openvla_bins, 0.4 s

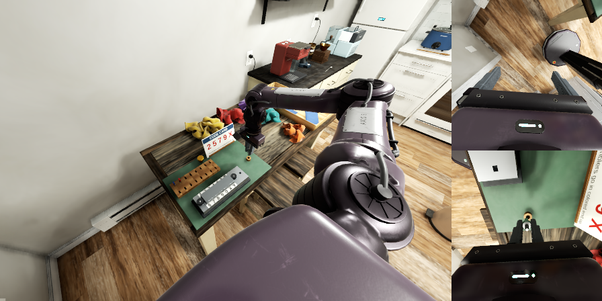R 113 1 769, 0 66 75, -65 -57 50, 16. L -481 162 247, 0 67 74, 99 8 -7, 110. Base. Head -42 48. Camera 660, 0 -67 -74

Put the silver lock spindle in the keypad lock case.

106 159 92 128 128 128 0 128 128 128 128 128 128 255 128 128 128 128 128
